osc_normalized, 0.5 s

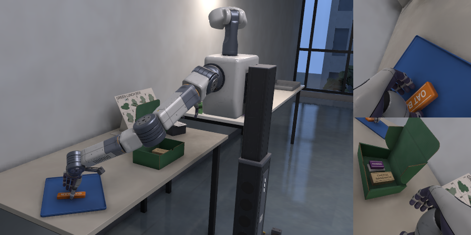R 377 -257 981, 1 0 -100, 76 65 1, 57, tips 15 11 124, 21 83 125, 4 83 125, -13 84 122, -27 85 109. L 494 568 801, 22 12 -97, -64 77 -5, 48, tips 15 -17 124, 21 -79 126, 4 -79 125, -12 -80 121, -27 -82 109. Base. Camera -541 1512 1509, 48 -84 -26, -86 -50 3

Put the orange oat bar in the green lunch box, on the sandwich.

[0.000, 0.000, 0.000, 0.000, 0.000, 0.000, -0.19, 0.000, 0.000, 0.000, 0.000, 0.000, 0.000, 0.000, 0.000, 0.000, 0.000, 0.000, 0.000, 0.000, 0.000, 0.000, 0.001, -0.002, -0.002, 0.000, 0.000, 0.000, 0.30, -0.002, -0.057, -0.003, 0.000, 0.063, 0.003, 0.000, 0.050, 0.002, 0.000, 0.057, 0.000, 0.000, 0.049, 0.000, 0.000, 0.000, 0.000]
